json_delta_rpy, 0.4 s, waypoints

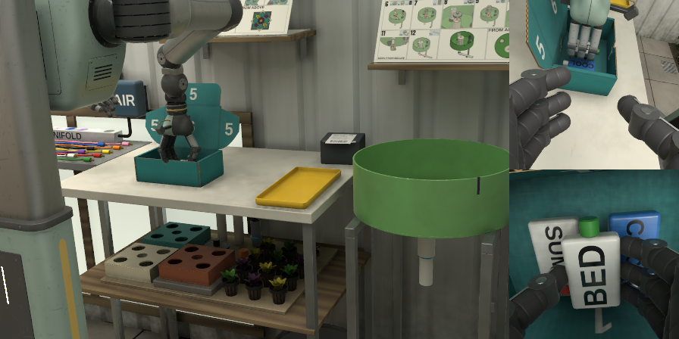R 526 5 866, -1 0 -100, 0 100 0, 40, tips 0 -30 145, 23 28 147, 0 28 147, -23 28 147. L 516 257 1023, -5 -88 -47, -99 -2 15, 39, tips 0 29 145, 23 -28 147, 0 -28 147, -23 -28 147. Base. Camera -1054 -1047 1371, 86 44 -28, 44 -90 -6

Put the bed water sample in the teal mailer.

{"right": {"position": {"x": -0.9, "y": 0.5, "z": -7.8}, "rotation": {"roll": 0.1, "pitch": -0.1, "yaw": 0.0}, "grip": 0.20, "thumb": {"thumb_x": 0.0, "thumb_y": 12.9, "thumb_z": -3.0}, "index": {"index_x": 0.0, "index_y": -6.8, "index_z": -1.4}, "middle": {"middle_x": 0.0, "middle_y": -7.3, "middle_z": -1.4}, "ring": {"ring_x": 0.0, "ring_y": -7.3, "ring_z": -1.4}}, "left": {"position": {"x": -0.2, "y": 0.4, "z": -0.2}, "rotation": {"roll": 0.0, "pitch": 0.1, "yaw": 0.0}, "thumb": {"thumb_x": 0.0, "thumb_y": -0.1, "thumb_z": 0.1}, "index": {"index_x": 0.0, "index_y": -0.4, "index_z": 0.1}, "middle": {"middle_x": 0.0, "middle_y": -0.4, "middle_z": 0.1}, "ring": {"ring_x": 0.0, "ring_y": -0.4, "ring_z": 0.1}}, "base": {"forward": -0.1, "left": 0.0, "turn_left": 0.0}}
